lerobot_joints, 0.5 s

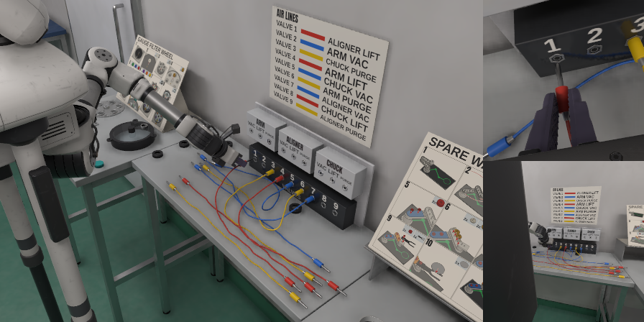R joints -52 107 117 124 145 50 -97, 785 -31 60, 70 -7 -71, -9 -100 0, 13. Torso joints 687. Camera -101 -963 917, 57 60 -55, 72 -69 -1
{"j1.pos": -51.9, "j2.pos": 106.8, "j3.pos": 117.0, "j4.pos": 123.8, "j5.pos": 145.3, "j6.pos": 49.6, "j7.pos": -96.6, "grip.pos": 11, "t1.pos": 687.2}

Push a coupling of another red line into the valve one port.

{"j1.pos": -51.8, "j2.pos": 105.8, "j3.pos": 117.4, "j4.pos": 123.5, "j5.pos": 146.2, "j6.pos": 49.9, "j7.pos": -96.8, "grip.pos": 0, "t1.pos": 687.2}
